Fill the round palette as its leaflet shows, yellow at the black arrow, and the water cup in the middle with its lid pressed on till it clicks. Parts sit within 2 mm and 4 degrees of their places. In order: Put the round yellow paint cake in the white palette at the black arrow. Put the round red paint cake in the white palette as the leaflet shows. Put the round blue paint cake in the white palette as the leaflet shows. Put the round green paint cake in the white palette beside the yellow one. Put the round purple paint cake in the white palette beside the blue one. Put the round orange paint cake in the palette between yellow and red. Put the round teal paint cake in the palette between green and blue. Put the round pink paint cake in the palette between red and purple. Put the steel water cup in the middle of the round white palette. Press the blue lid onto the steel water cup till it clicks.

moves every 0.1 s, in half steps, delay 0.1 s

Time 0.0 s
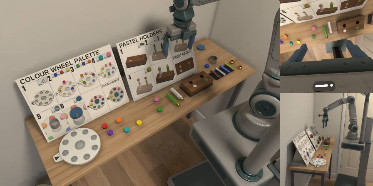C548 R536653449500600501590500543110e594558394

hold
B500500504
B500500516
B500500533
R499500499 B500500550
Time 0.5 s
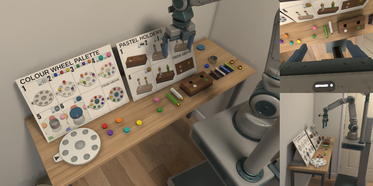C548 R532653446500600501588500547110e593558393

B500500562
R499500499 B500500570
B500500574
R500500497 B500500574
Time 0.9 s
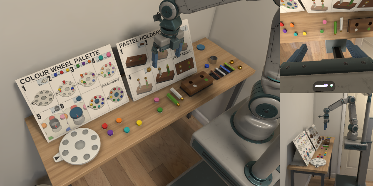C548 R519653428500600501578500563110e588558388

B500500570
B500500562
B500500550
R501500502 B500500535
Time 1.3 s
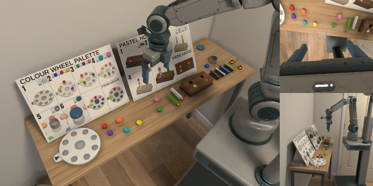C548 R510653409500600501565499576110e585558383

B500500518
R500500504 B505500505
B518500499
B533500498
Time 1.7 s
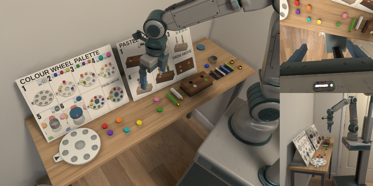C548 R507653407499600501562500578110e582558383

R495502504 B542500499
B539500499
B525500500
hold
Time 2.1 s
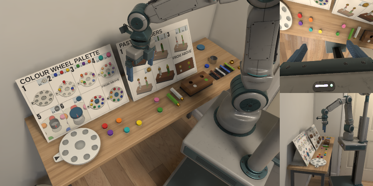C548 R494654418500600501563500578110e571558393

hold
hold
hold
hold
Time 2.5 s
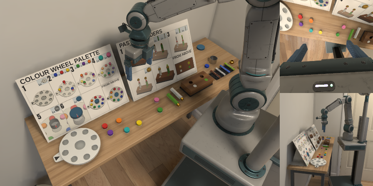C548 R495653417500600501563500578110e571558393

hold
R502518495
R502542488499500498468
R500572480
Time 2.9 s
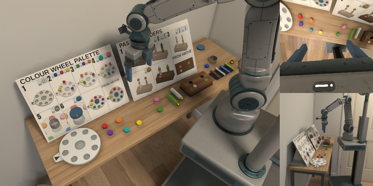C548 R495657416500600501563499578102e569558393

R500592476500500500460
R502606473500500500478
R503608471498500501482
R501608471
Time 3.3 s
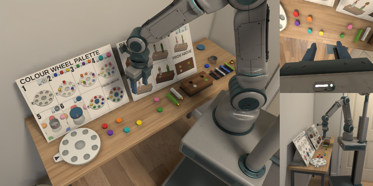C548 R495678411501600500562500578044e558561394

R502606473501500502500
R502606475
R503602477
R503586481
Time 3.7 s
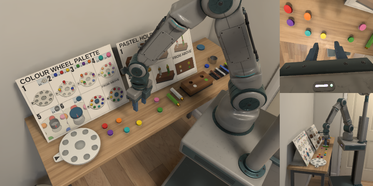C548 R495700405500600500562500578044e543569395

R501568487
R501546493
R500532496
R502520499
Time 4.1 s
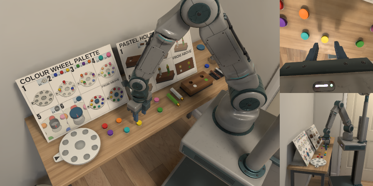C548 R495712403500600500562500578044e534574395

R500512500
R500506500
hold
hold
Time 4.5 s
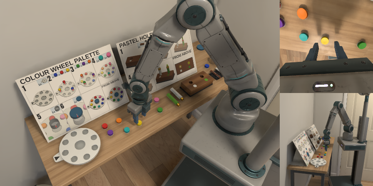C548 R495713403500600500562500578044e533576396

hold
R497516499
R494532496
R494534496
R497526499
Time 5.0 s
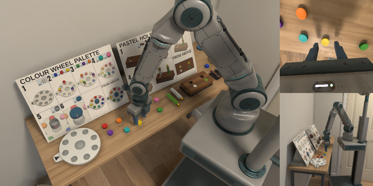C548 R494717403500600500562500578044e530578396

R500516500
R500512500
R500506500
hold
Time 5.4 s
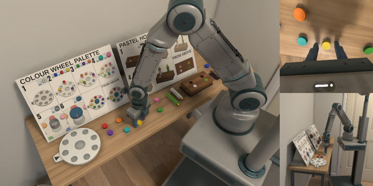C548 R494721402500600500562500578044e526581396

hold
R500500500500502500460
R500500500500502500460
R500500500500500500474
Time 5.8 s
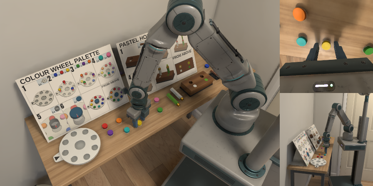C548 R494721403500600500563500578025e526581396

hold
R500492500
R500480500
R502466499
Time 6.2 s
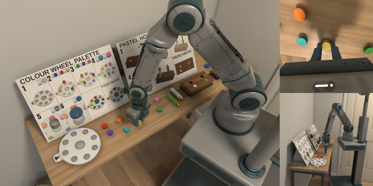C548 R494719403500600500563500578024e528580396

R500454500
R500454500
R500460500
R501474502
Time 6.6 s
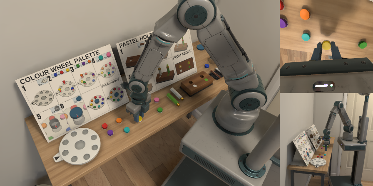C548 R494710402500600500563500578024e534574395

hold
hold
hold
hold
R485478491
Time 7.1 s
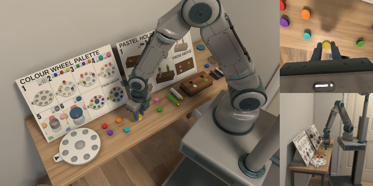C548 R494709403500600500563500578024e536573394

R463458481
R434462463
R410482452
R396498445
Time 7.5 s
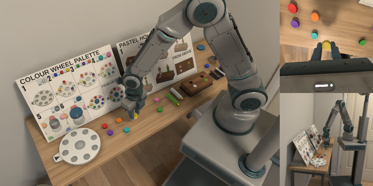C548 R485703398500600500563500578024e534574390

R394500446
R396500445
R396500445
R396502445
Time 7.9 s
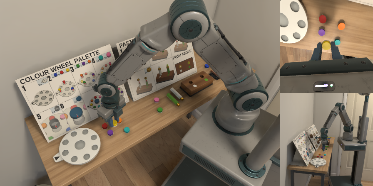C548 R462702386500600500563499578024e523583384

R396502445
R396500445
R396502445
R396508447
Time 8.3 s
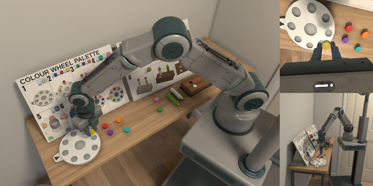C548 R440702375500600501563499578024e512597378

R399518448498500501500
R416530458
R439540470
R467538484
